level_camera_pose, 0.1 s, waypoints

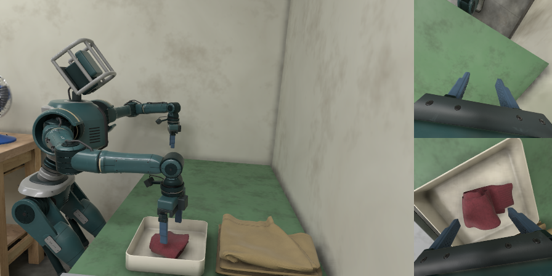R -75 472 925, 2 99 11, 26 -11 96, 107. L -169 413 1812, 0 100 0, -21 0 98, 58. Base. Camera 551, 1 20 98, 100 -7 0
R481618481502599511526489596107 L458603703500600500479500598058 B500500500

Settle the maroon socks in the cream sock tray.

R481621480502600510527490596107 L458603703500600500480500598058
